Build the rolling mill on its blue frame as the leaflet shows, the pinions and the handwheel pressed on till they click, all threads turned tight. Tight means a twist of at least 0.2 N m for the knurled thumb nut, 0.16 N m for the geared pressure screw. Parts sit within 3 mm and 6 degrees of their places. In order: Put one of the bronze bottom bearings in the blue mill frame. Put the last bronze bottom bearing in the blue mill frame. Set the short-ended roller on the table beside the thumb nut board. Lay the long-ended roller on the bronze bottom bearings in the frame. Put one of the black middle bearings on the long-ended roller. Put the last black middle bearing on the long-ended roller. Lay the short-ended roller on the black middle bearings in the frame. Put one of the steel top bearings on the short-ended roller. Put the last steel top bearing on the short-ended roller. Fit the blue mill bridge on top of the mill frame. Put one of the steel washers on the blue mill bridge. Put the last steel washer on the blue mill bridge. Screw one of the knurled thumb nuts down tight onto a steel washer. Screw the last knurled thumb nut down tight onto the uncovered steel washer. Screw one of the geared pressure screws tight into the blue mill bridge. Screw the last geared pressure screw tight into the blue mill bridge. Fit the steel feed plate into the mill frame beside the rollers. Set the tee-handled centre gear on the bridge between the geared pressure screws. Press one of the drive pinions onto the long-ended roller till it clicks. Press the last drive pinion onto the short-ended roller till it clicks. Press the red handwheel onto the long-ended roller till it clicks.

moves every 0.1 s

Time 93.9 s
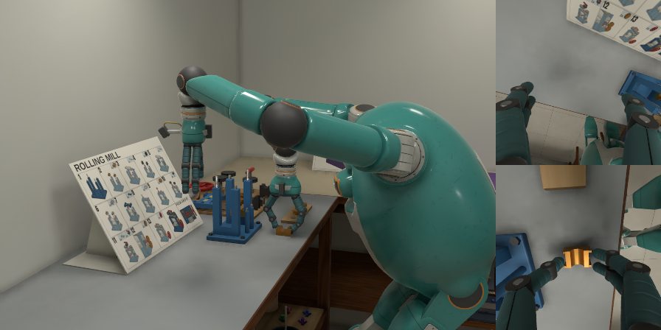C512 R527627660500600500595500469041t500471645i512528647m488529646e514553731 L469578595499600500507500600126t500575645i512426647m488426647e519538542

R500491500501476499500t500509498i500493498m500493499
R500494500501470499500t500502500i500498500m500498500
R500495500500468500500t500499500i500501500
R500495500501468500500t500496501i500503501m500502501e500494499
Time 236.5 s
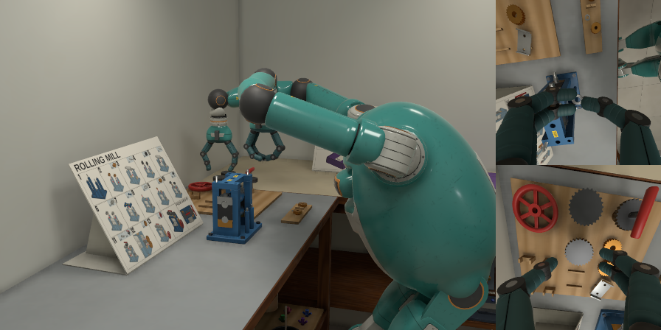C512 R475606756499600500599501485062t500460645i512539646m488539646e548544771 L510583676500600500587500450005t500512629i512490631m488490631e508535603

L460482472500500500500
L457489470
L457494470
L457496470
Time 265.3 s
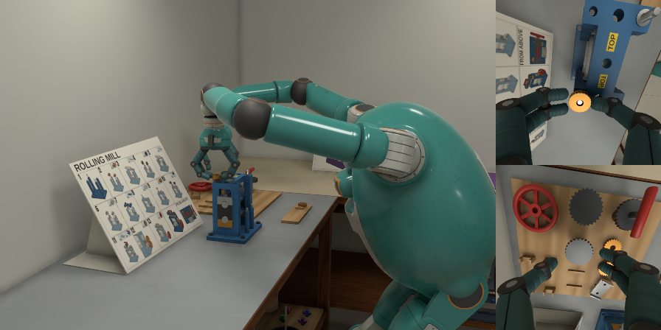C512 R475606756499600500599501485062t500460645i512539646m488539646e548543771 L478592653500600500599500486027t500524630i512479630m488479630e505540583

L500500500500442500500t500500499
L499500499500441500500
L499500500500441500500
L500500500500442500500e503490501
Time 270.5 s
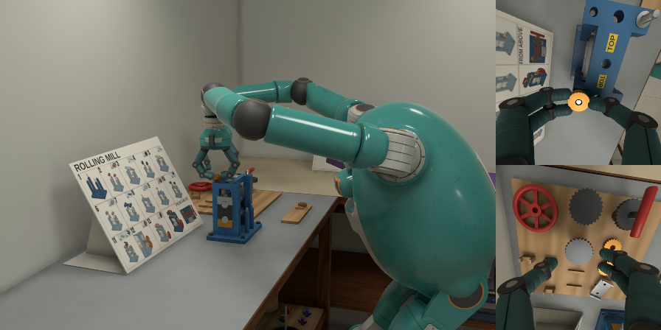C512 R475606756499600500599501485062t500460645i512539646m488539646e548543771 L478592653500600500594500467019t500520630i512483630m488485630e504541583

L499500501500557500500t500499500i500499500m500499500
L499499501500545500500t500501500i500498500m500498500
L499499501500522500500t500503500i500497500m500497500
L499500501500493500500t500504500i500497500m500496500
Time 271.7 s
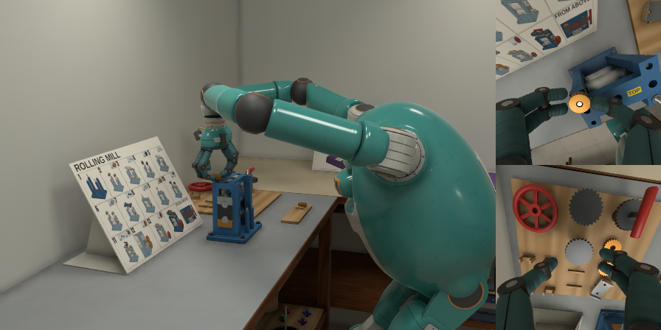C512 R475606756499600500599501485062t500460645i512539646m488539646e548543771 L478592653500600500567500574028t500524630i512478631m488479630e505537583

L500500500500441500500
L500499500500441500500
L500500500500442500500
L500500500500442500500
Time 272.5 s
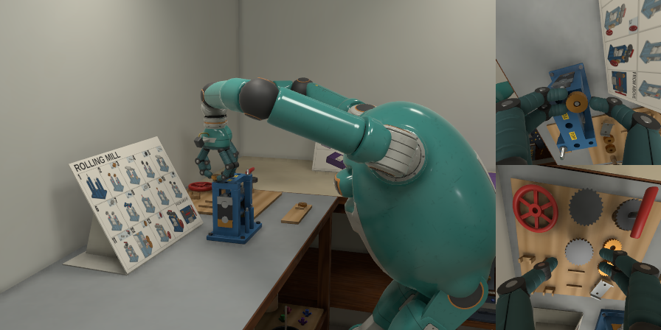C512 R475606756499600500599501485062t500460645i512539646m488539646e548543771 L478592653499600500420499560028t500523630i512478631m488479630e508530584

L500500499500442500500
L500500500500442500500
L500500500500441500500
L500499500500442500500e506487505
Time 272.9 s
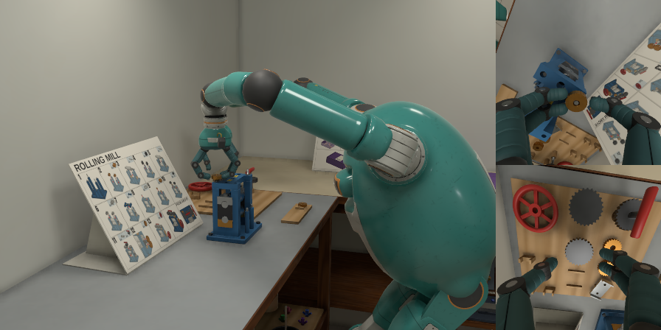C512 R475606756499600500599501485062t500460645i512539646m488539646e548543771 L478592653499600500406499465028t500523630i512478631m488479630e510525586

L500500500500442499500
L500500500500442499500
L500500500500441500500
L500500500499442500500t500495500i500505500m500505501
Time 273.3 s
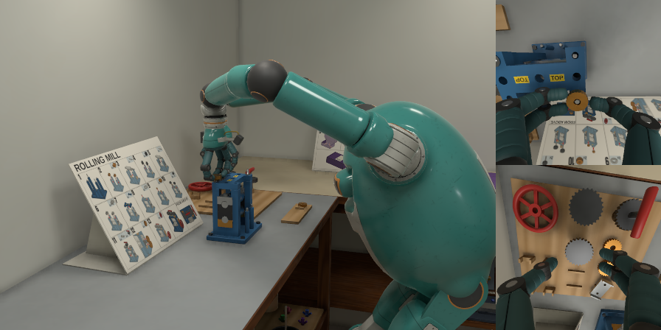C512 R475606756499600500599501485062t500460645i512539646m488539646e548543771 L478592653499600500468500405028t500523630i512478631m488479630e513520588

L500500500499442500500e509486509
L500500500500455500500t500495500i500505500m500505500
L500499500500478500500t500498499i500502499m500502499
Lt500492494i500507496m500506496
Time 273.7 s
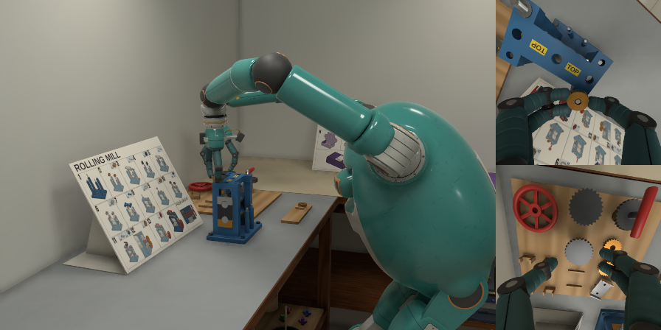C512 R475606756499600500599501485062t500460645i512539646m488539646e548543771 L478592653500600500520500402021t500520630i512481631m488483631e515516590

Lt500488492i500510494m500509495
Lt500492495i500507496m500505497
L500499501500513500500t500491496i500508497m500505498
L500500501500537500500i500509497
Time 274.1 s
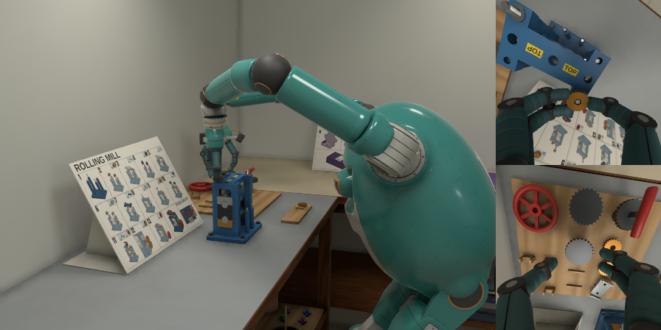C512 R475606756499600500599501485062t500460645i512539646m488539646e548543771 L478592653500600500504500400018t500519629i512482630m488485629e515516590

L500500501501553500500t500492496i500508497m500504499
L501500501501558500500t500493496i500507497m500503499
L501500500500558500500
L500500500500558500500
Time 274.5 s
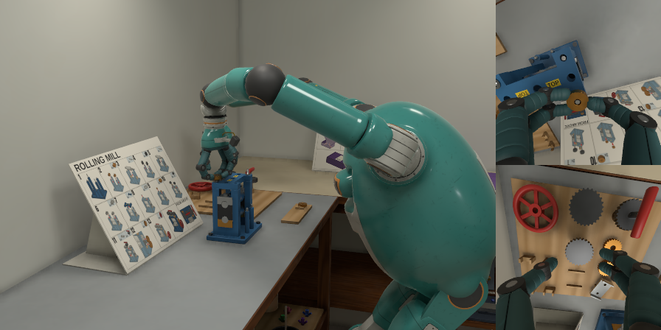C512 R475606756499600500599501485062t500460645i512539646m488539646e548543771 L478592653500600500426500432018t500519629i512482631m488484630e512522587

L500500500500559500500t500493497e495510497
L500500499500559500500
L500500499500558500500
L500500499500558500500
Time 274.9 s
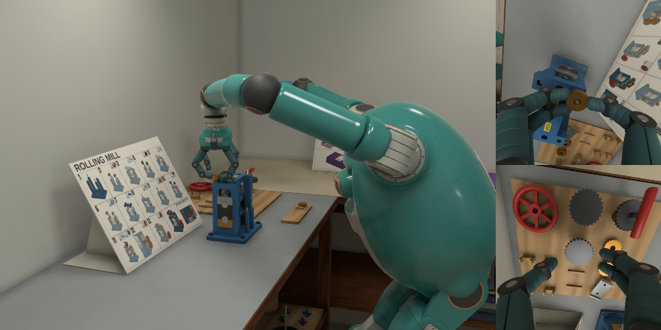C512 R475606756499600500599501485062t500460645i512539646m488539646e548543771 L478592654500600500401500515018t500518629i512482631m488484630e509527586

L499500498501558501500t500495497i500506497m500503499
L499500498501558500500e497507496
L499500498500558500500
L498500498500558501500
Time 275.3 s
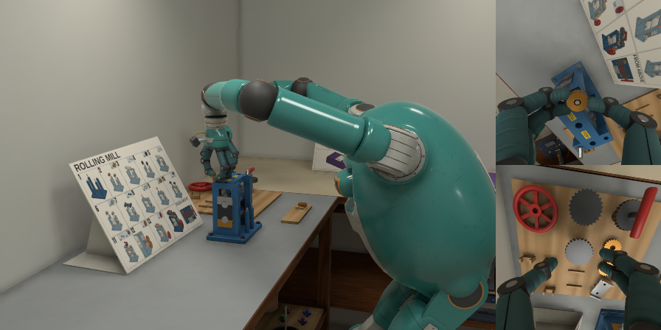C512 R475606756499600500599501485062t500460645i512539646m488539646e548543771 L479592653500600500448500586019t500519629i512482631m488484630e508531584

L498500498501558500500
L497500499500558500500
L497500499500558500500
L497499499501558500500e498506498
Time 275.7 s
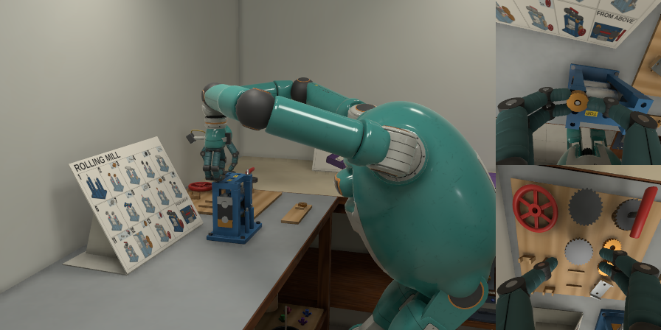C512 R475606756499600500599501485062t500460645i512539646m488539646e548543771 L479592653500600500534500594019t500519629i512483630m488484630e506535584

L497500499501559500500
L497500500501558501500
L497500500500558500500
L497499500500559500500
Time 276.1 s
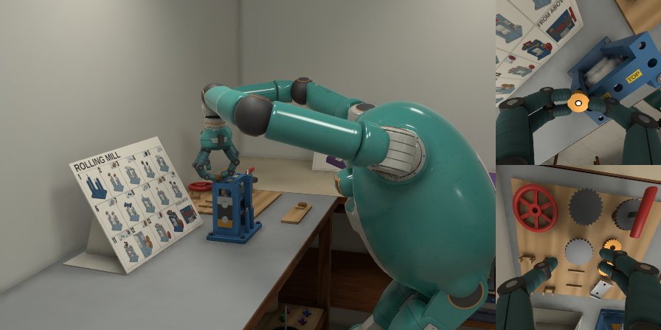C512 R475606756499600500599501485062t500460645i512539646m488539646e548543771 L478592653500600500594500533019t500520629i512484630m488485630e505539583

L498499501501558500500e499504499
L498500501501558500500
L498499501500559500500t500496498i500502499m500501499
L498499501500559500500t500500501i500501500m500499500
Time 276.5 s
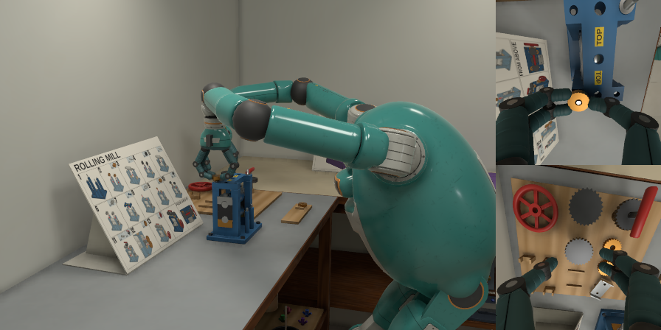C512 R475606756499600500599501485062t500460645i512539646m488539646e548543771 L478592653500600500585500448019t500521630i512483630m488485630e504541583

L499499501500545500500t500502500i500499500m500498500
L499500501500522500500t500503500i500497500m500497500
L499500501500493500500t500503499i500496500m500496500
L500500500500464500500e502492499
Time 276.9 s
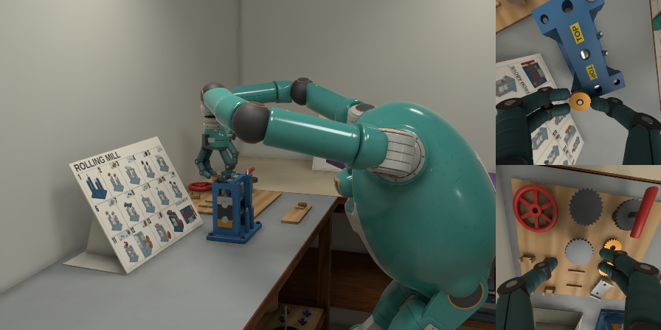C512 R475606756499600500599501485062t500460645i512539646m488539646e548543771 L478592653499600500577501436026t500524630i512480630m488481630e504543583

L500500500500447500500i500498500
L500500500500442500500m500498500
L500500500500442500500t500499500
L500500500500442500500
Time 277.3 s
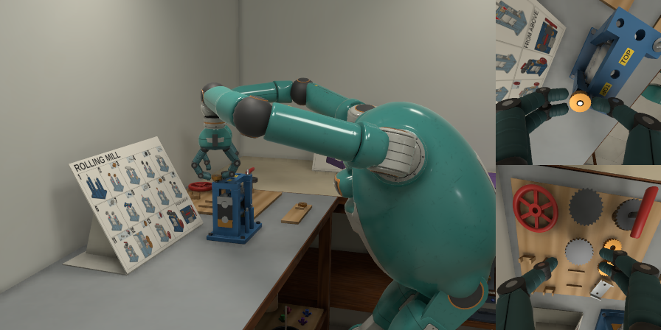C512 R475606756499600500599501485062t500460645i512539646m488539646e548543771 L478592653499600500600501506028t500525630i512479630m488479630e505539583

L500500500500441500500m500499500
L500500500500441500500e503490501
L500500500500442500500
L500500500500442500500i500499500
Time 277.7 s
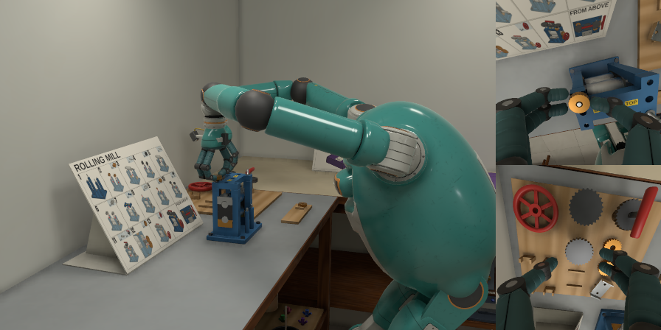C512 R475606756499600500599501485062t500460645i512539646m488539646e548543771 L478592653499600500558500581028t500524630i512479630m488479630e506536583

L501501500500441499500t500499500
L500500500500441500500
L500500500499442500500e504490501
L500499500500442500500
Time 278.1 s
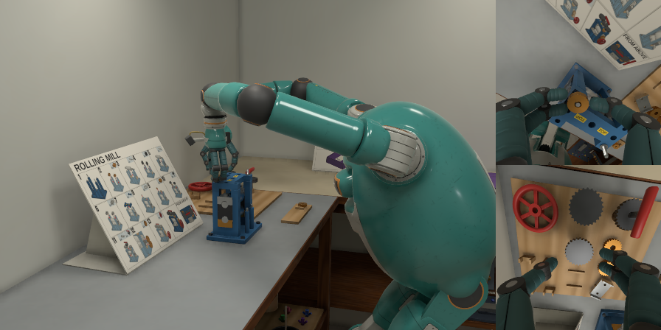C512 R475606756499600500599501485062t500460645i512539646m488539646e548543771 L478592653500600500463500593028t500523630i512478630m488479630e507533584

L500500500500442500500
L500500500500441500500
L500500500499441500500e505488504
L500499500499442500500
